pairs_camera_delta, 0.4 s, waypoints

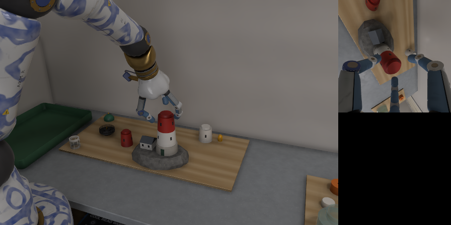R -14 -4 922, 27 66 70, 86 -49 14, 67, tips 0 -42 147, 36 21 147, -36 21 147. Base. Camera 571, -2 -90 -44

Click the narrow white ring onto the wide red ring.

position x=+23 y=-47 z=+27 rotation rx=+10.0 ry=+6.7 rz=-5.5 grip=+1 thumb thumb_x=+0 thumb_y=+0 thumb_z=+0 index index_x=+1 index_y=+0 index_z=+0 middle middle_x=-1 middle_y=+0 middle_z=+0 | base forward=+0 left=+0 turn_left=+0.0
